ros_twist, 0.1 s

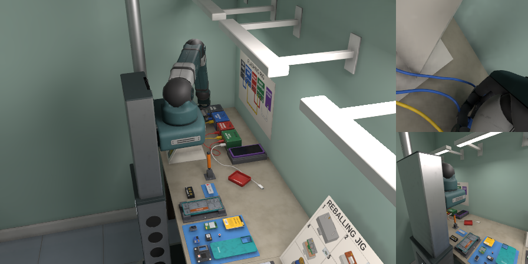R 315 557 22, 25 -17 -95, 1 99 -17, 0, tips 19 43 104, 20 51 105, 7 44 69. Base. Camera -165 -1258 1095, 19 83 -52, 97 -24 -3

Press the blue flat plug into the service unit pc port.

twist: {linear: {x: 0.000, y: 0.000, z: 0.000}, angular: {x: 0.00, y: 0.00, z: 0.00}}
gripper: {position: 0.000}
thumb: {thumb_x: 0.000, thumb_y: 0.000, thumb_z: 0.000}
index: {index_x: 0.000, index_y: 0.000, index_z: 0.000}
middle: {middle_x: 0.000, middle_y: 0.001, middle_z: -0.009}
cmd_vel: {linear: {x: 0.000, y: 0.000}, angular: {z: 0.00}}
